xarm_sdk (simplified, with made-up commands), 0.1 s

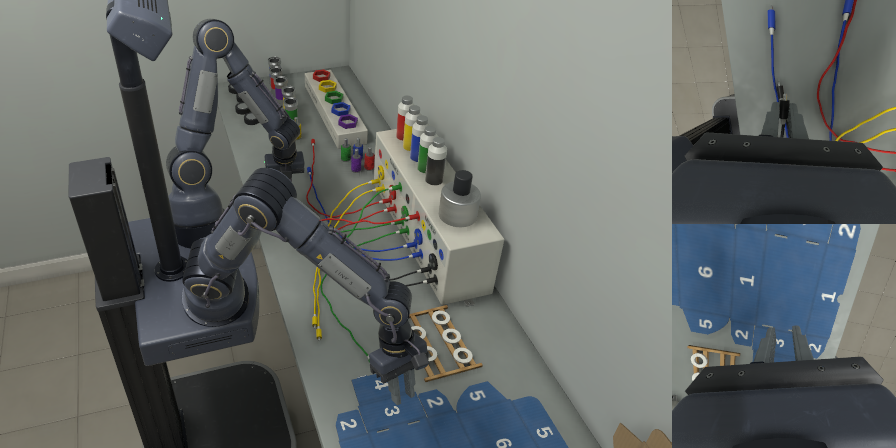R 385 -556 156, 6 -25 -97, -97 -26 0, 24. L 334 289 97, 2 26 -97, 99 -12 -2, 13. Base. Camera 19 -1293 1301, 22 73 -65, 96 -29 0
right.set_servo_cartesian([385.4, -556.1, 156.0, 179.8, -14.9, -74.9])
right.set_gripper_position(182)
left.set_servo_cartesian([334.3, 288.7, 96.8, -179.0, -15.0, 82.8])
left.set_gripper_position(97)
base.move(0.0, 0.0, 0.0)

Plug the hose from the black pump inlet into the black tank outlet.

right.set_servo_cartesian([385.3, -556.1, 156.1, 179.8, -14.9, -74.9])
left.set_servo_cartesian([357.2, 266.8, 131.0, -179.5, -14.9, 73.6])
left.set_gripper_position(0)
